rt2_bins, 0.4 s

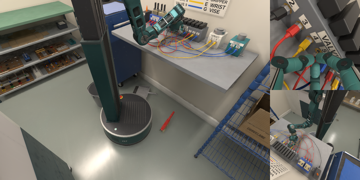R 451 280 937, 58 49 -65, 81 -45 37, 5, tips 0 -10 148, 9 5 153, -10 6 150. Base. Camera 162 -794 1391, -5 69 -72, 100 4 -3

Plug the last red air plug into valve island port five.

0 137 136 129 128 128 128 234 128 128 128 128 128 128 128 128 128 128 128 128
